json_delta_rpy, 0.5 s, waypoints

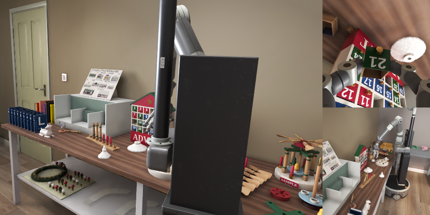R 525 319 195, 35 18 -92, -56 82 -6, 37, tips 0 -32 176, 30 95 175, 0 29 178, -30 103 173. Base. Camera -684 -17 517, 95 27 -16, 28 -96 5

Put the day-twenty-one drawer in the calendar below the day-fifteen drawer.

{"arm": {"position": {"x": 21.1, "y": 146.8, "z": -55.6}, "rotation": {"roll": 5.1, "pitch": -7.6, "yaw": -32.5}, "grip": 0.14, "thumb": {"thumb_x": 0.0, "thumb_y": 31.5, "thumb_z": -12.8}, "index": {"index_x": 0.0, "index_y": -0.4, "index_z": 0.2}, "middle": {"middle_x": 0.0, "middle_y": -44.5, "middle_z": -22.8}, "ring": {"ring_x": 0.0, "ring_y": 5.4, "ring_z": -3.8}}}
